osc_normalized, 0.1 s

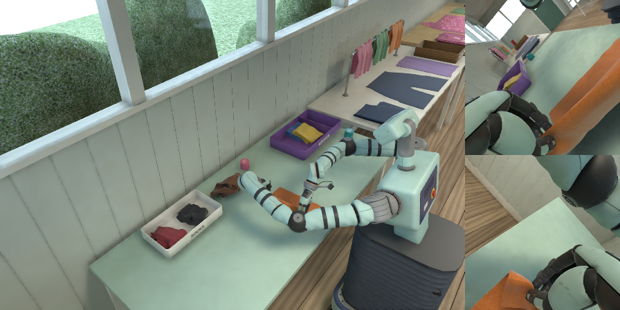R 383 278 110, 0 0 -100, 3 100 0, 0, tips 17 35 103, 18 49 104, 4 47 103. L 599 278 109, 0 -17 -98, 0 98 -17, 1, tips 13 -36 102, 18 -50 104, 3 -49 103. Base. Camera -123 1302 1267, 54 -60 -59, -76 -64 -5

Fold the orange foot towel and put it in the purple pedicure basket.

[-0.002, -0.001, 0.000, -0.004, 0.007, -0.001, 1.00, 0.000, 0.000, 0.000, 0.000, 0.000, 0.000, 0.000, 0.000, 0.000, 0.000, 0.000, 0.000, 0.000, 0.000, 0.000, 1.00, 0.000, 0.000, 0.000, 0.000, 0.000, 0.000, 0.000, 0.000, 0.000, 0.000, 0.000, 0.000]
